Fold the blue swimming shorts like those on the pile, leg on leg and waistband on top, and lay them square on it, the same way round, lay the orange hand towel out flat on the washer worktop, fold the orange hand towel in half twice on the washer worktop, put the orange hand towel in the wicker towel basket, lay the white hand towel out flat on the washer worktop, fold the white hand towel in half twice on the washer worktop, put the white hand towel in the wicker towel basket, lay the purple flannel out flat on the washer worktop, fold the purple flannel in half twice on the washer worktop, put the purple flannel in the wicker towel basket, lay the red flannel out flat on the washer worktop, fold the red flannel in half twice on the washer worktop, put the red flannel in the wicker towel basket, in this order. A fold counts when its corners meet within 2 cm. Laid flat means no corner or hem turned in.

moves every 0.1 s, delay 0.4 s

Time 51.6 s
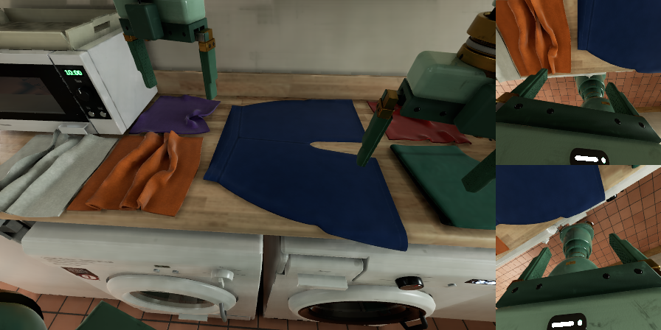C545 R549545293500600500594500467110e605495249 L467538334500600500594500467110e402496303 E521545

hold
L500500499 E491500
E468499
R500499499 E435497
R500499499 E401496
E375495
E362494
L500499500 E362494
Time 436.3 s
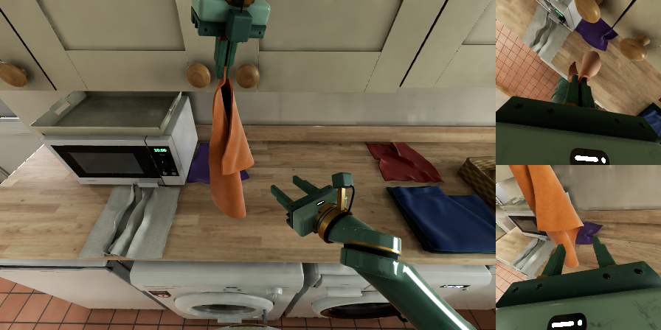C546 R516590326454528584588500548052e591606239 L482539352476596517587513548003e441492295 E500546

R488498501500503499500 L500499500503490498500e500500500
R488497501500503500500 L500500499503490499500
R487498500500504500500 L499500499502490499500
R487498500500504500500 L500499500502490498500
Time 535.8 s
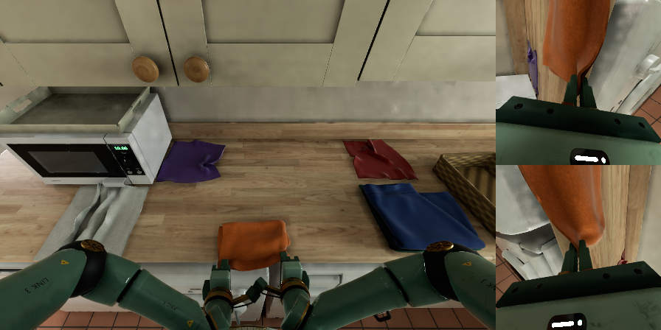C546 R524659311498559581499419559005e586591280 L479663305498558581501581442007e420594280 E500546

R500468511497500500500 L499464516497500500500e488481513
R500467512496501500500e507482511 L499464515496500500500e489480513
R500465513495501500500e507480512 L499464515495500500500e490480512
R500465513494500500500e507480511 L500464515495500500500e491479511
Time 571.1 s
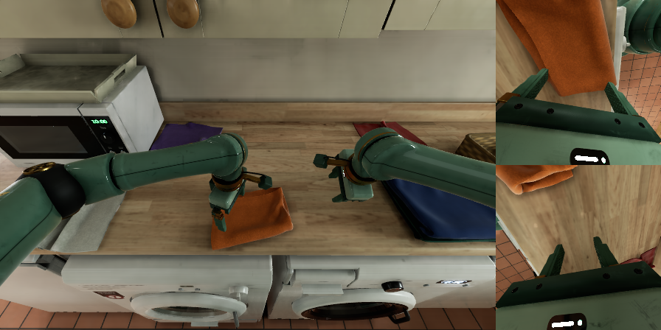C546 R556608336499592539499461592056e617556277 L485620325501600503460503408108e417565299 E500546

R505501495503500500514 L508501501500517500500
R505502496 L508502501500517500500e509507498
R504502495502500500506 L508502501500517500500
R504502495503500500500 L508503501500517500500
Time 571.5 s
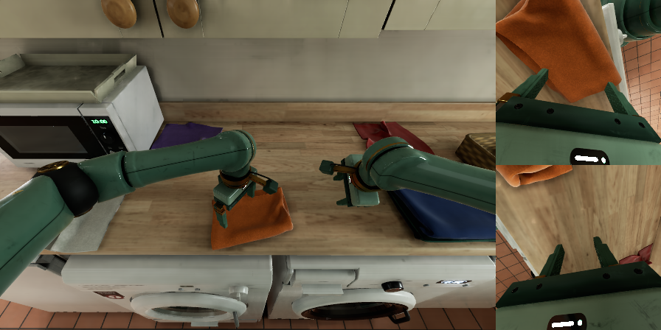C546 R558608334499590544498456590063e620556273 L490620326500600500436500423108e423565300 E500546

R503502495503500500507 L508504501501517500500
R503502495502500500500 L508505501501516499500
R503502495502500500504 L508506501500516499500
R502502496502500500500 L507506501500515500500
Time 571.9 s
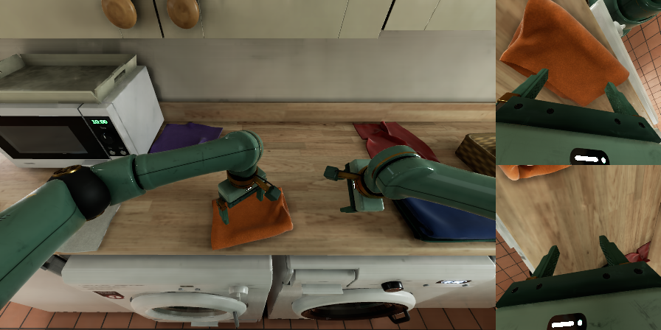C546 R561609332499588547499453588076e623556269 L493621327500600499419499442108e427568300 E500546

R501502496502500500503 L506505500501513500500
R501501497502500500500 L505503500501509500500
L503502500500506500500
R500500499
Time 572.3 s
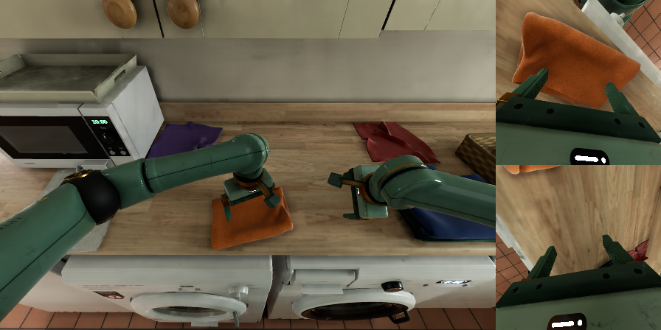C546 R562610330499586550499450586087e624557267 L497624327500600499407500464108e431570299 E500546

L500500500500501500500
hold
hold
hold
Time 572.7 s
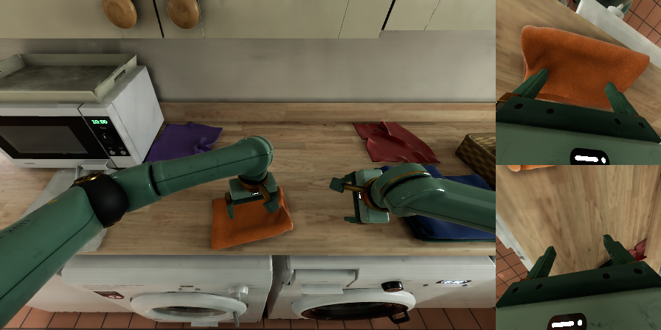C546 R562611330499585552499448585090e625557266 L499625327500600500403500476108e433571299 E500546

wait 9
L499504499
L499508499
L498509499
L499509498
L498509499
